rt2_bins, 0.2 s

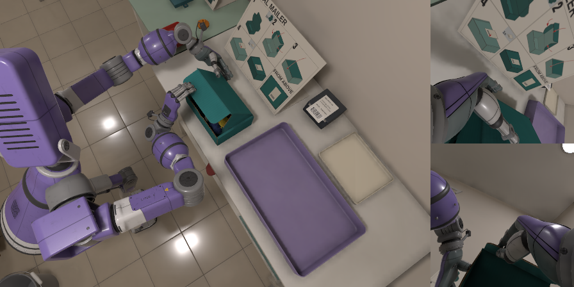R 568 88 201, 98 22 0, 0 0 100, 0, tips 15 39 124, 19 51 125, 3 53 125, -13 53 122. L 731 101 132, 1 -97 -22, -64 -18 75, 96, tips 15 12 123, 21 -102 125, 4 -106 125, -12 -109 121. Base. Camera 391 -386 1004, 17 28 -95, 86 -52 0

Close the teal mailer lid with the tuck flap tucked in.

0 118 128 107 128 146 129 255 125 109 137 129 141 133 127 136 131 127 133 129 124 128 127 127 114 128 0 128 128 128 128 128 128 128 128 128 128 129 128 128 128 128
